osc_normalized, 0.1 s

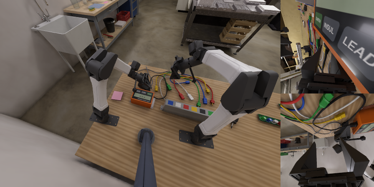R 426 -111 149, 19 67 -72, -97 22 -6, 75. L 346 36 41, -2 -88 -47, 2 47 -88, 32. Camera -91 15 632, 54 12 -84, 21 -98 0

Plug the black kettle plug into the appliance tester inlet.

[0.000, 0.000, 0.000, 0.000, 0.000, 0.000, -1.00, -0.002, -0.002, 0.000, 0.000, 0.000, 0.000, -0.20]
